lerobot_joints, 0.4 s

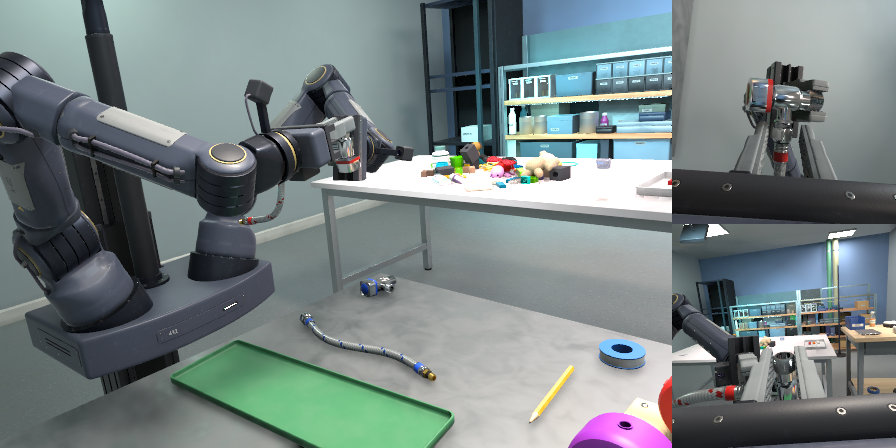R joints 0 40 14 81 78 72 -119, 538 49 331, -1 99 17, 100 1 0, 20. L joints 48 34 57 109 75 49 -41, 500 66 298, 34 -93 16, 0 17 98, 30. Torso joints 443. Camera 1044 -550 380, -64 72 -24, 76 64 -11
{"right_j1.pos": 0.4, "right_j2.pos": 40.0, "right_j3.pos": 13.6, "right_j4.pos": 81.3, "right_j5.pos": 78.3, "right_j6.pos": 72.2, "right_j7.pos": -118.7, "right_grip.pos": 18, "left_j1.pos": 48.4, "left_j2.pos": 33.9, "left_j3.pos": 56.6, "left_j4.pos": 108.5, "left_j5.pos": 74.7, "left_j6.pos": 48.9, "left_j7.pos": -40.6, "left_grip.pos": 28, "t1.pos": 443.0}

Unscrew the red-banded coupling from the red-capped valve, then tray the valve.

{"right_j1.pos": -15.9, "right_j2.pos": 35.2, "right_j3.pos": 1.5, "right_j4.pos": 67.2, "right_j5.pos": 47.5, "right_j6.pos": 69.4, "right_j7.pos": -87.6, "right_grip.pos": 0, "left_j1.pos": 32.7, "left_j2.pos": 16.1, "left_j3.pos": 43.8, "left_j4.pos": 98.6, "left_j5.pos": 41.4, "left_j6.pos": 46.9, "left_j7.pos": -7.3, "left_grip.pos": 28, "t1.pos": 443.1}
